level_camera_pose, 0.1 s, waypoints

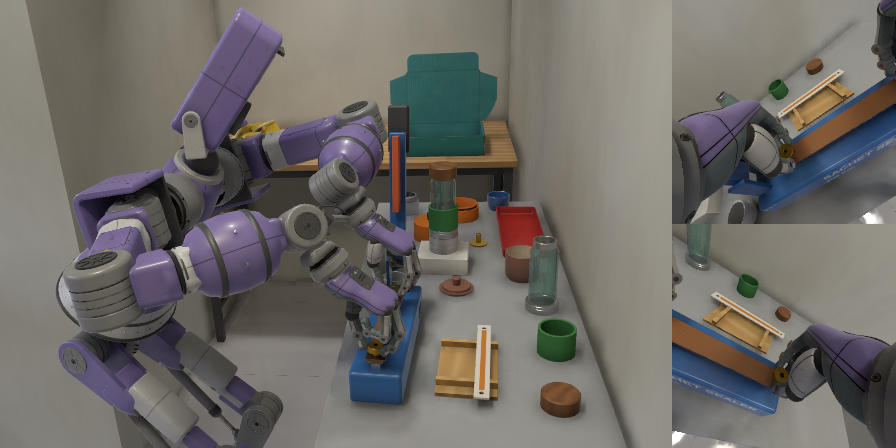R 26 580 953, 0 100 0, 95 0 -30, 20, tips 15 28 124, 24 63 126, 6 63 126, -10 40 65. L 69 581 1148, 0 100 0, -97 0 23, 20, tips 14 -28 124, 24 -63 125, 7 -64 125, -10 -40 64. Base. Camera 682, -2 37 93, 100 6 0
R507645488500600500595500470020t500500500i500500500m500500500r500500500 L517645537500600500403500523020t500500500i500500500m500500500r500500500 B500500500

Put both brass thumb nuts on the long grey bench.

R507645488499600500597501523005t501515496i499492498m500493497r500500496 L517645537500600500404500471005t502484495i499507498m499507498r500500496 B500501500
